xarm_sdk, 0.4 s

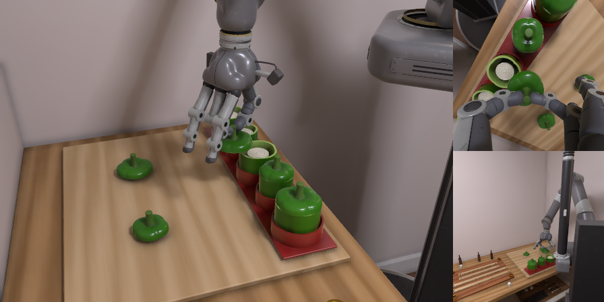R 390 275 144, 2 5 -100, 25 97 5, 8, tips 0 -20 158, 30 98 174, 0 11 160, -30 96 176. Base. Camera 62 1021 569, 36 -79 -50, -91 -41 -1
arm.set_servo_cartesian([390.3, 275.5, 143.5, 177.2, 0.4, 165.2])
arm.set_gripper_position(45)
arm.move_thumb(0.0, -20.0, 157.7)
arm.move_index(30.3, 98.3, 174.5)
arm.move_middle(0.0, 11.4, 160.4)
arm.move_ring(-30.3, 95.9, 175.7)
base.move(0.0, 0.0, 0.0)

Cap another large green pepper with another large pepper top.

arm.set_servo_cartesian([353.1, 229.9, 149.5, 177.6, 0.0, 165.2])
arm.set_gripper_position(0)
arm.move_thumb(0.0, -16.9, 156.6)
arm.move_index(30.3, 96.1, 175.2)
arm.move_middle(0.0, 5.9, 157.3)
arm.move_ring(-30.3, 96.5, 175.5)
base.move(0.3, 0.0, 0.0)
